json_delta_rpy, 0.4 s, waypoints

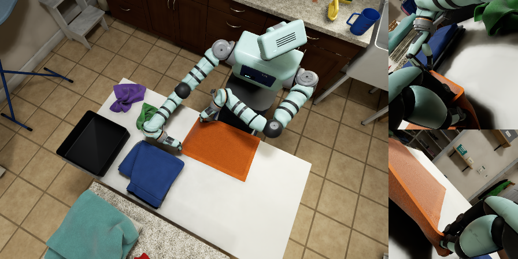R 641 -209 849, 2 41 -91, 4 91 41, 0, tips 14 37 104, 19 42 105, 4 35 104. L 432 -173 868, 10 -10 -99, -91 40 -13, 0, tips 13 -34 104, 18 -42 105, 3 -42 106. Base. Camera 927 10 2014, -34 -16 -93, -45 89 1

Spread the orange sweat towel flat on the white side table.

{"right": {"position": {"x": 0.7, "y": -26.3, "z": -23.6}, "rotation": {"roll": -2.3, "pitch": 0.3, "yaw": 0.9}, "thumb": {"thumb_x": 4.0, "thumb_y": 35.1, "thumb_z": -23.2}, "index": {"index_x": -5.2, "index_y": -27.1, "index_z": -17.1}, "middle": {"middle_x": 1.4, "middle_y": -10.1, "middle_z": -7.0}}, "left": {"position": {"x": 0.8, "y": -26.3, "z": -21.4}, "rotation": {"roll": -1.3, "pitch": 0.0, "yaw": -2.1}, "thumb": {"thumb_x": 5.1, "thumb_y": -36.1, "thumb_z": -23.5}, "index": {"index_x": -4.0, "index_y": 25.8, "index_z": -15.6}, "middle": {"middle_x": 1.8, "middle_y": 13.7, "middle_z": -8.9}}, "base": {"forward": 0.1, "left": 0.0, "turn_left": 0.0}}
